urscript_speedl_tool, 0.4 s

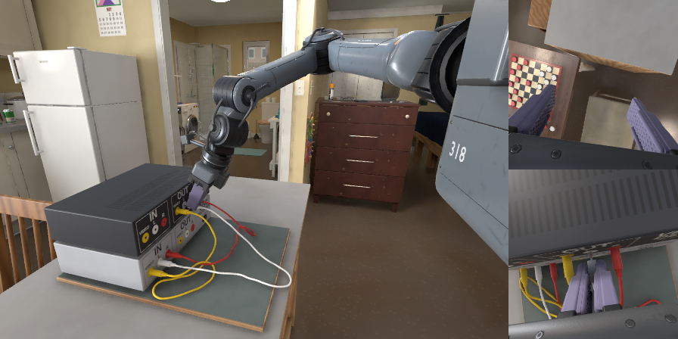R -148 286 594, -45 89 13, 27 -1 96, 10. L -313 24 -72, -18 94 29, 95 23 -19, 94. Base. Camera 428, 0 32 95, 100 0 0

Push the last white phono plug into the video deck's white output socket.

speedl(in_tool([0.008, 0.001, 0.003, 0.01, 0.02, 0.01]), a=5) # right
rq_move(254) # right
speedl(in_tool([0.000, 0.000, 0.000, 0.00, 0.00, 0.00]), a=5) # left
rq_move(0) # left
set_base([0.000, 0.000, 0.000])
